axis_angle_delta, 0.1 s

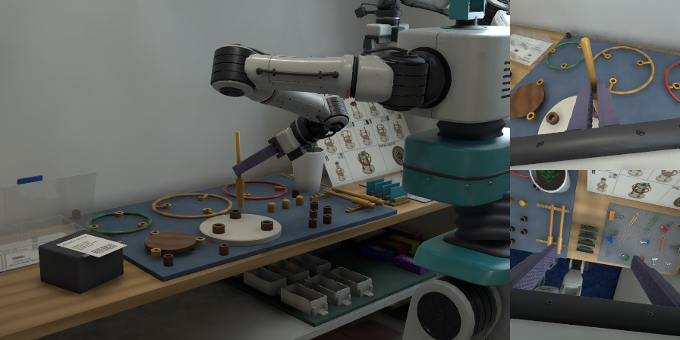R 435 -220 303, 0 0 -100, 0 -100 0, 128. L 481 254 148, 74 40 -54, 47 -88 -1, 8. Base. Camera -727 1308 552, 72 -65 -25, -67 -74 0

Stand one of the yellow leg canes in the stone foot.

right position: 0.0 0.0 0.1
left position: 0.1 0.8 0.3; rotation: 0.33 -0.90 0.27 2.4; gripper: 0.0
